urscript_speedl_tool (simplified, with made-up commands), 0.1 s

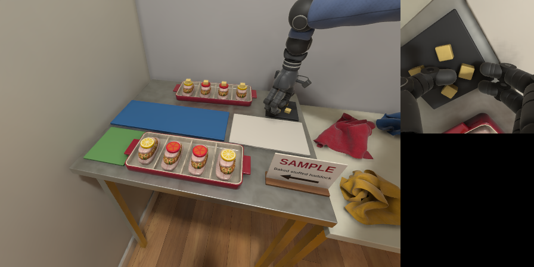R 331 449 665, 0 100 -1, -78 -1 -63, 33, tips 0 -28 159, 15 28 160, -15 28 160. Base. Head -2 41. Camera 475, 0 66 75, 100 0 0

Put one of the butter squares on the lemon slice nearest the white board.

speedl(in_tool([-0.001, 0.001, 0.027, 0.02, -0.03, 0.07]), a=5)
rq_move(199)
set_thumb([0.000, 0.000, 0.000])
set_index([0.000, 0.000, 0.000])
set_middle([0.000, 0.000, 0.000])
set_base([0.000, 0.000, 0.00])
set_head([0.00, 0.00])
